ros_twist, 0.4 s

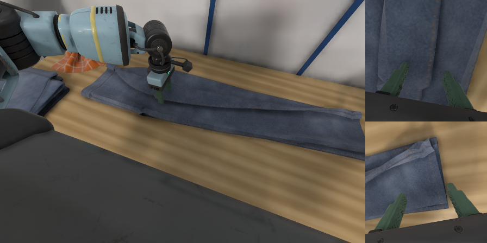R 619 -459 901, 6 18 -98, 1 -98 -18, 70. L 534 222 843, 0 0 -100, -100 0 0, 60. Base. Head 20 58. Camera 187 24 1274, 50 18 -85, 34 -94 0

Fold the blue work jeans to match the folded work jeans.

right_twist: {linear: {x: 0.000, y: 0.000, z: 0.000}, angular: {x: 0.00, y: 0.00, z: 0.00}}
right_gripper: {position: 0.070}
left_twist: {linear: {x: 0.003, y: 0.002, z: -0.042}, angular: {x: 0.00, y: 0.00, z: 0.00}}
left_gripper: {position: 0.060}
cmd_vel: {linear: {x: 0.000, y: 0.000}, angular: {z: 0.000}}
head: {pan: 0.00, tilt: 0.00}
